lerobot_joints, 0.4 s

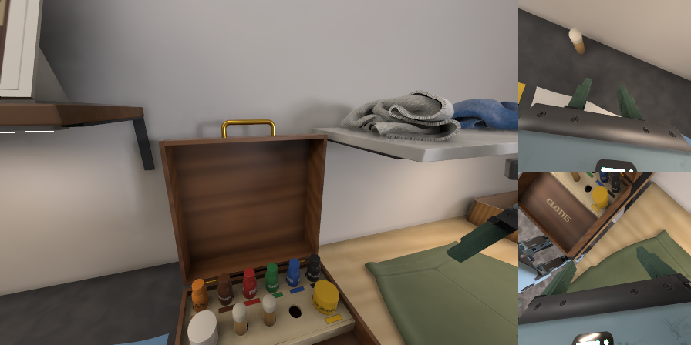R joints 58 88 15 129 123 -95 -13, 350 -336 179, 21 40 -89, 88 -47 -1, 110. L joints 134 92 -83 119 -101 82 -139, 475 499 97, 48 12 -87, 25 -97 1, 48. Torso joints 304. Base. Head -9 20. Camera 238 -14 395, 93 -14 -34, -15 -99 0
{"right_j1.pos": 58.0, "right_j2.pos": 87.5, "right_j3.pos": 15.1, "right_j4.pos": 128.7, "right_j5.pos": 122.7, "right_j6.pos": -95.3, "right_j7.pos": -13.1, "right_grip.pos": 100, "left_j1.pos": 134.0, "left_j2.pos": 91.9, "left_j3.pos": -83.4, "left_j4.pos": 118.7, "left_j5.pos": -101.5, "left_j6.pos": 82.1, "left_j7.pos": -138.9, "left_grip.pos": 43, "t1.pos": 303.8, "forward.pos": 0.0, "left.pos": 0.0, "turn_left.pos": 0.0, "pan.pos": -8.6, "tilt.pos": 20.1}

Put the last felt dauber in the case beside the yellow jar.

{"right_j1.pos": 58.0, "right_j2.pos": 87.6, "right_j3.pos": 15.1, "right_j4.pos": 128.7, "right_j5.pos": 122.7, "right_j6.pos": -95.3, "right_j7.pos": -13.1, "right_grip.pos": 100, "left_j1.pos": 130.0, "left_j2.pos": 90.8, "left_j3.pos": -83.7, "left_j4.pos": 105.4, "left_j5.pos": -102.6, "left_j6.pos": 76.6, "left_j7.pos": -147.2, "left_grip.pos": 43, "t1.pos": 303.8, "forward.pos": 0.0, "left.pos": 0.0, "turn_left.pos": 0.0, "pan.pos": -8.6, "tilt.pos": 20.1}
